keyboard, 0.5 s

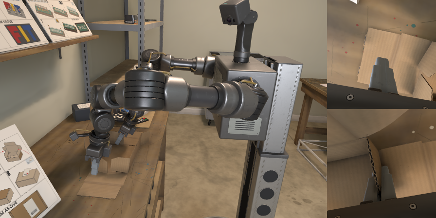R -210 598 1143, -48 87 5, 10 0 100, 3. L -233 534 791, -19 98 2, 9 0 100, 0. Base. Camera 1437, 1 35 94, 100 -3 0

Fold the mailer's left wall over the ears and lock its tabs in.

R> x2 L> d2 f54 s47 k1 l9
